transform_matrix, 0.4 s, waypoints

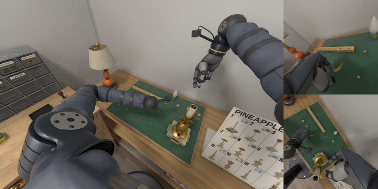R 544 77 321, -67 -21 -72, 64 34 -69, 14, tips 15 26 125, 15 67 125, 7 43 74, -10 40 66, -21 39 59. L 486 295 55, 12 4 -99, -62 -77 -11, 0, tips 18 -37 106, 19 -53 107, 7 -44 68, -10 -41 61, -21 -40 55. Base. Camera 113 51 612, 55 44 -71, 63 -78 0
right matrix: -0.388 0.638 -0.665 0.544 0.917 0.343 -0.206 0.077 0.097 -0.690 -0.718 0.321; gripper: 0.014; thumb: 0.015 0.026 0.125; index: 0.015 0.067 0.125; middle: 0.007 0.043 0.074; ring: -0.010 0.040 0.066; little: -0.021 0.039 0.059
left matrix: 0.773 -0.624 0.116 0.486 -0.632 -0.774 0.044 0.295 0.062 -0.107 -0.992 0.055; gripper: 0.000; thumb: 0.018 -0.037 0.106; index: 0.019 -0.053 0.107; middle: 0.007 -0.044 0.068; ring: -0.010 -0.041 0.061; little: -0.021 -0.040 0.055
base: 0.000 0.000 0.000

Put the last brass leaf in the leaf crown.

right matrix: -0.388 0.638 -0.665 0.544 0.917 0.343 -0.205 0.077 0.097 -0.689 -0.718 0.321; gripper: 0.016; thumb: 0.015 0.025 0.125; index: 0.015 0.068 0.125
left matrix: 0.447 -0.884 0.137 0.511 -0.868 -0.465 -0.175 0.270 0.218 -0.041 -0.975 0.111; thumb: 0.018 -0.038 0.105; index: 0.019 -0.052 0.106
